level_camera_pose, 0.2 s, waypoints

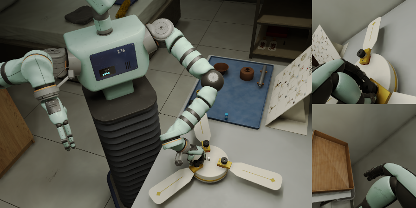R -308 602 559, 0 100 0, 38 0 -93, 81, tips 13 -10 103, 18 89 104, 3 90 105. L 72 1036 752, 0 100 1, -96 1 -29, 23, tips 14 -21 104, 18 -57 106, 4 -55 105. Base. Camera 1938, -6 67 74, 100 10 0
R423650390500600500538500407081t500500500i500500500m500500500 L518759438500600501404501471023t500500500i500500500m500500500 B500500500

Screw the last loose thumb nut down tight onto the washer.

L518759438500600500403500474026t500502500i500498500m500497500
